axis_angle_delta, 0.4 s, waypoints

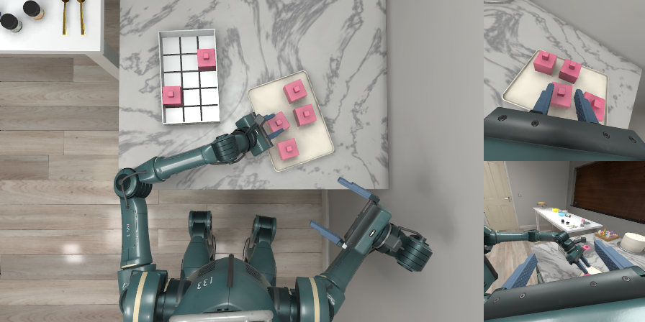R 351 -208 341, 44 89 -14, 87 -39 30, 110. L 558 -97 107, 45 -65 -62, -82 -57 0, 40. Base. Camera 407 13 1095, 3 -2 -100, 8 -100 2

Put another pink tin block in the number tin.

right position: 0.0 0.0 0.0
left position: 1.3 -1.4 -3.8; rotation: -0.08 0.54 -0.84 1.1
base: 0.0 0.0 0.0
